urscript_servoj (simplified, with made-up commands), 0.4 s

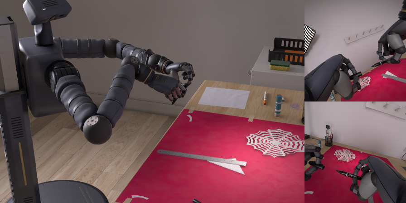R joints -2 80 25 139 44 -96 95, 447 -417 165, 48 4 -88, 54 -80 26, 0, tips 17 35 106, 21 54 108, 6 46 62, -10 43 56, -22 42 51. L joints 85 -6 -87 70 -147 5 -118, 533 -342 176, 13 -78 -61, -33 55 -77, 1, tips 18 -35 107, 18 -56 110, 6 -45 63, -10 -43 56, -22 -42 51. Torso joints 481. Camera -291 -1861 885, 37 84 -41, 91 -41 -2
right: servoj([-0.0417, 1.3901, 0.4428, 2.4338, 0.7742, -1.6731, 1.6648])
right: rq_move(255)
right: set_thumb([0.017, 0.035, 0.106])
right: set_index([0.021, 0.054, 0.108])
right: set_middle([0.006, 0.046, 0.062])
right: set_ring([-0.010, 0.043, 0.056])
right: set_little([-0.022, 0.042, 0.051])
left: servoj([1.4845, -0.1113, -1.5140, 1.2279, -2.5658, 0.0940, -2.0608])
left: rq_move(253)
left: set_thumb([0.018, -0.035, 0.107])
left: set_index([0.018, -0.056, 0.110])
left: set_middle([0.006, -0.045, 0.063])
left: set_ring([-0.010, -0.043, 0.056])
left: set_little([-0.022, -0.042, 0.051])
set_torso([0.481])

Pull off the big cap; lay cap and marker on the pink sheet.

right: servoj([-0.0981, 1.2950, 0.5089, 2.2810, 0.8194, -1.5378, 1.3938])
right: set_thumb([0.018, 0.039, 0.104])
right: set_index([0.020, 0.049, 0.105])
right: set_middle([0.006, 0.046, 0.063])
right: set_ring([-0.011, 0.043, 0.056])
left: servoj([1.6070, -0.1116, -1.6600, 1.1750, -2.2459, 0.2003, -2.0188])
left: rq_move(255)
left: set_thumb([0.018, -0.047, 0.100])
left: set_index([0.022, -0.040, 0.099])
left: set_ring([-0.011, -0.043, 0.056])
set_torso([0.478])
